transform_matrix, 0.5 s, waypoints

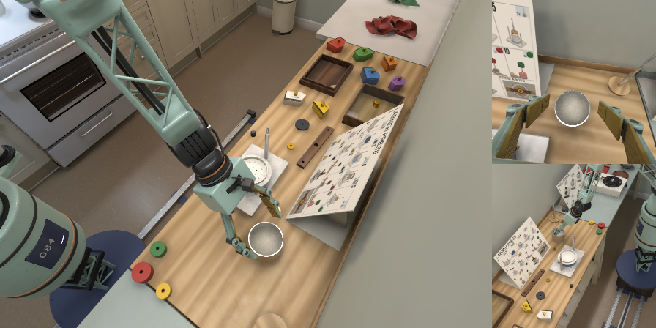R 800 47 921, 48 -27 -83, -49 -87 0, 125. Base. Camera 788 -197 1626, -6 55 -83, 100 6 -3
matrix: 0.723 -0.494 0.484 0.800 -0.411 -0.870 -0.273 0.047 0.556 -0.002 -0.832 0.921; gripper: 0.125
base: 0.000 0.000 0.000

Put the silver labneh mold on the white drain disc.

matrix: 0.719 -0.494 0.490 0.799 -0.409 -0.870 -0.276 0.049 0.563 -0.002 -0.827 0.869
